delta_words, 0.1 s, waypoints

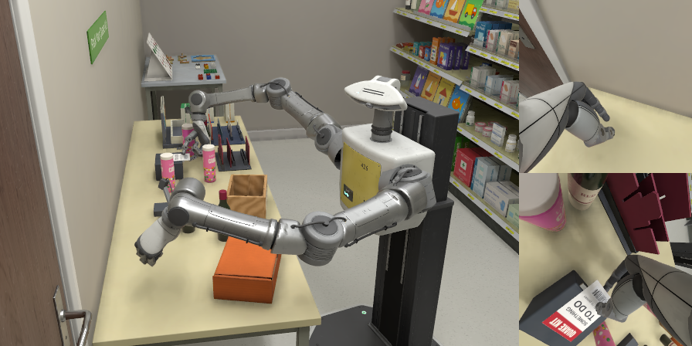R -302 825 2045, -57 63 -53, 69 72 10, 10, tips 15 32 134, 17 69 135, 7 47 80, -11 43 71. L -294 772 1217, -15 82 56, 69 -32 65, 5, tips 16 -36 134, 17 -67 137, 7 -47 80, -11 -44 71. Base. Camera 907, 0 41 91, 100 1 0

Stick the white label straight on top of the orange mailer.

R away 1 tipaway 0 close 8t500504500i500492500m500500500r500500500 L right 0 tipaway 0 close 1t500500500i501500500m500500500r500500500 B500499500
